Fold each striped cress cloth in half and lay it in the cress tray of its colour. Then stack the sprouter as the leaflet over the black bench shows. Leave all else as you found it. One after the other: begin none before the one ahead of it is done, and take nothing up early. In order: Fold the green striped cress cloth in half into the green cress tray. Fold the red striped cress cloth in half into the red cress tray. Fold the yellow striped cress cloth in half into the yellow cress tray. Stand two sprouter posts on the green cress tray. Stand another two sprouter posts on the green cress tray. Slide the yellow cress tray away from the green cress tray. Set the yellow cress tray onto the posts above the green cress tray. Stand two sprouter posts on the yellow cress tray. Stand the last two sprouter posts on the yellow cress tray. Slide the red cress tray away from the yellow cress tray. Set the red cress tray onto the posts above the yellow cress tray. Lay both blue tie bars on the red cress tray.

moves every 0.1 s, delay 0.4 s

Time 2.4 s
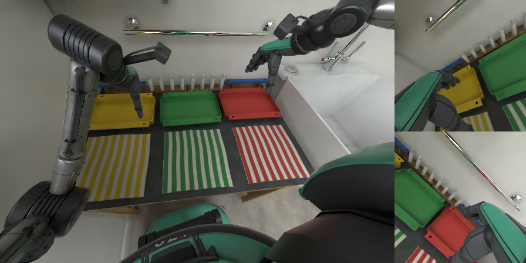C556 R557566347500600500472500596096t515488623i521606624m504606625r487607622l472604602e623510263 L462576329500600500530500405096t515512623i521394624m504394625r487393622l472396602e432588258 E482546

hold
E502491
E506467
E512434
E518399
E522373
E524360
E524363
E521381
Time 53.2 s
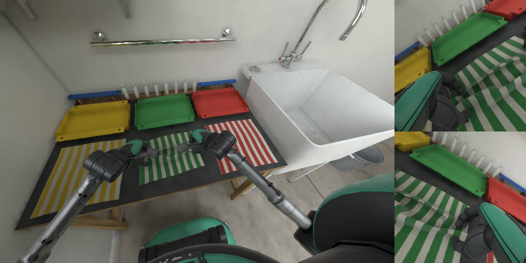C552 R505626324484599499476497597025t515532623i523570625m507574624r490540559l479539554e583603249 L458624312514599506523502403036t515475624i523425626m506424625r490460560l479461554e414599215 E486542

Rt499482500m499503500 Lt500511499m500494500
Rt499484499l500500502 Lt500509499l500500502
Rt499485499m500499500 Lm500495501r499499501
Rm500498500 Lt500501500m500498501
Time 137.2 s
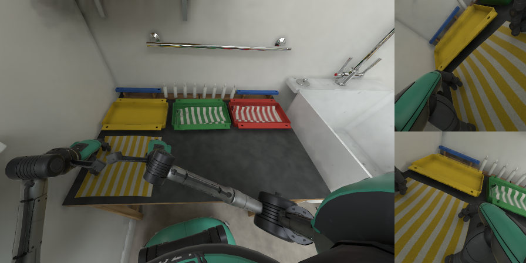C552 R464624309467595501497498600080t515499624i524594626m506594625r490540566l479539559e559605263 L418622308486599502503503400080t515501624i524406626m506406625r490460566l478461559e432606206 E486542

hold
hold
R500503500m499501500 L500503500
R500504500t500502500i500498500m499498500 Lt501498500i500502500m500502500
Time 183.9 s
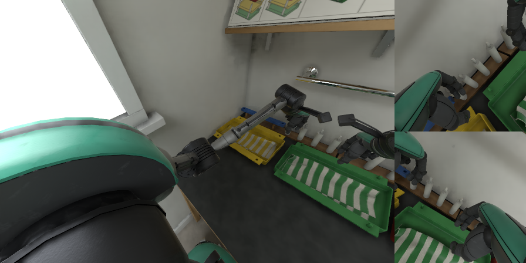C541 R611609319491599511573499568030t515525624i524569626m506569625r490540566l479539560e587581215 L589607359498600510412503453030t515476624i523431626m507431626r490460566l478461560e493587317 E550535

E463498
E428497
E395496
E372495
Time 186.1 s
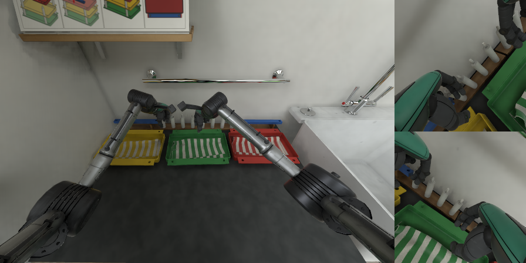C543 R506608371489599503488496599030t515525624i524569626m506569625r490540566l479539560e571580284 L462606379489599508473505404030t515476624i523431626m507431626r490460566l478461560e430587278 E500533

R502498502506488494500 L506498497505510504500
R502498502506489494500 L506499498505511503500
R502498502506489494500 L505499498505511503500
R502499502506488495500 L505498498504511504500
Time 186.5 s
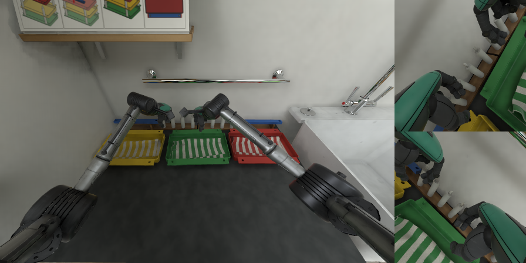C543 R507608371497599510473490596030t515525624i524569626m506569625r490540566l479539560e574580284 L464606378486598516459509409030t515476624i523431626m507431626r490460566l478461560e428588276 E500533

R502499502506488495500 L505499498504510504500
R502498502506489494500 L506499499505510504500
R502498503506489494500 L506499499505511504500
R502499503506488494500 L506499500505511504500
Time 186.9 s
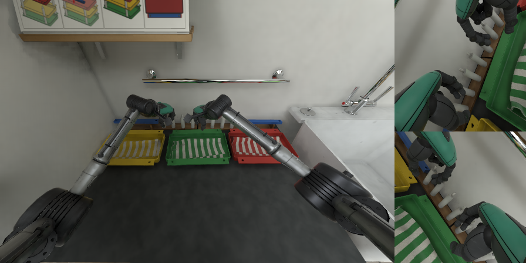C543 R508607373503598518457485589030t515525624i524569626m506569625r490540566l479539560e577579284 L466605378484595525445512418030t515476624i523431626m507431626r490460566l478461560e425589275 E500533

R502500503507488494500 L505499500505511504500
R501500503507489495500 L506499501505511504500
R502499503506489495500 L506499501505511504500
R501500503506488494500 L506499501504510503500
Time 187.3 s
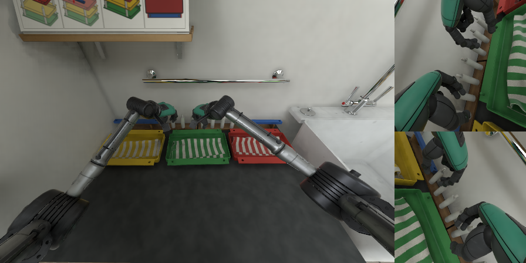C543 R509606374507596527441482579030t515525624i524569626m506569625r490540566l479539560e579577284 L469605378482592534432514428030t515476624i523431626m507431626r490460566l478461560e423589274 E500533

R502500504506488494500 L506500501504510503500
R502500504506489494500 L506500502505511504500
R502499504506489495500 L506500502505511504500
R501500503506488494500 L505500502505511504500
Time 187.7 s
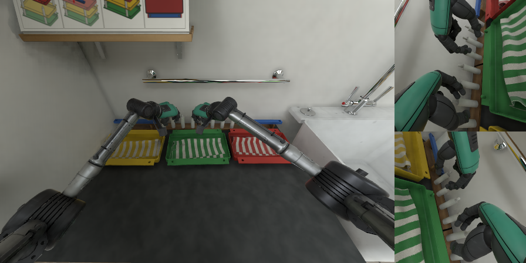C543 R510606376509593537428481567030t515525624i524569626m506569625r490540566l479539560e582576283 L471604378483589543421514440030t515476624i523431626m507431626r490460566l478461560e422588274 E500533

R501500504506488494500 L506500503505511504500
R501500505506488494500 L506500503505511504500
R501500505506489495500 L506500504505510504500
R502500505506489495500 L506501504504510504500
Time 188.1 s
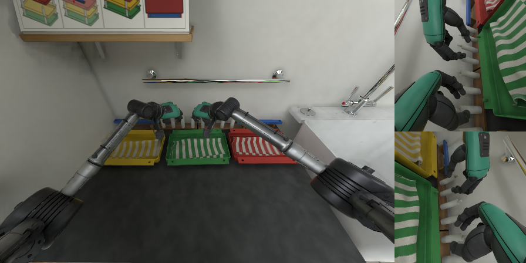C543 R510606378511588546417483552030t515525624i524569626m506569625r490540566l479539560e584574284 L474604379485585551412513454030t515476624i523431626m507431626r490460566l478461560e421587274 E500533

R501501505506488494500 L507501504504511504500
R501500505506488494500 L507500504505511503500
R501501505506488494500 L506500505505511503500
R501501505506489495500 L506501505505511504500
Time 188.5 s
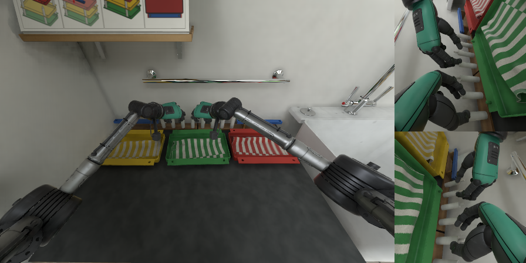C543 R511606380509583555408486536030t515525624i524569626m506569625r490540566l479539560e585572284 L476604381489580559406510468030t515476624i523431626m507431626r490460566l478461560e420586275 E500533

R501501505506489495500 L506500505505510504500
R501500505506490495500 L506501505504509504500
R501500505505491495500 L505501505503508503500
R500500504504493496500e499495503 L504500504503507502500
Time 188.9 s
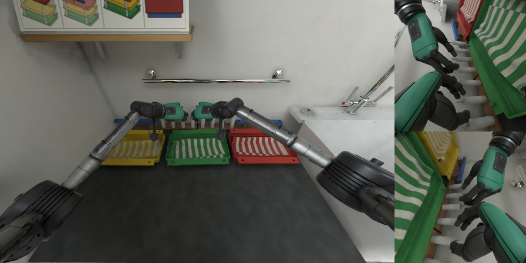C543 R511606382506578563402492519030t515525624i524569626m506569625r490540566l479539560e586570285 L479605383494576565402506484030t515476624i523431626m507431626r490460566l478461560e421584277 E500533

R500500502502496498500e500496502 L502500502502504501500
hold
R500500500 L501499500
Rm501500500
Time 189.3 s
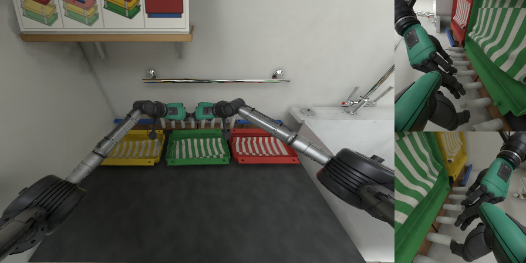C543 R512606385502572569400498505030t515525624i524569626m506569625r490540566l479539560e585569286 L482605385499572570400501497030t515476624i523431626m507431626r490460566l478461560e422582279 E500533

hold
Lm499499499
Rm500501500
R499501499 Lm499498500
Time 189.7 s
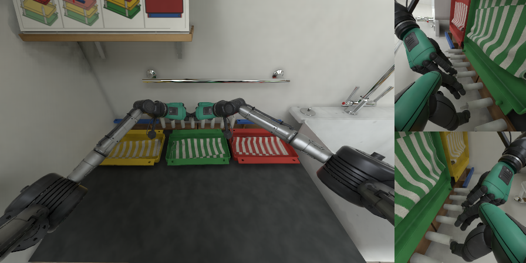C543 R512606386501571571400500501029t515525624i524569626m506569625r490540566l479539560e585568287 L482605386501571571400501501030t515476624i523431626m507431626r490460566l478461560e423582280 E500533

hold
Lm500497501
R500500500m500502500
hold
Lm501497500
R500500501m500502500 L501501500
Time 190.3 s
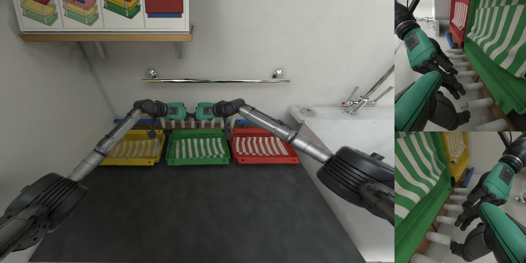C543 R512607386501571571400500502029t515524624i524569626m506568625r490540566l479539560e585568287 L482605386501571571400501501030t515476624i523431626m506432625r490460566l478461560e423582280 E500533

R500502503 L502502502
R501504505 L503504504
R501505507 L503505506
R501506508 L503506506
R501506508m500503501 L503506506
R500506508 L503506506m500497501
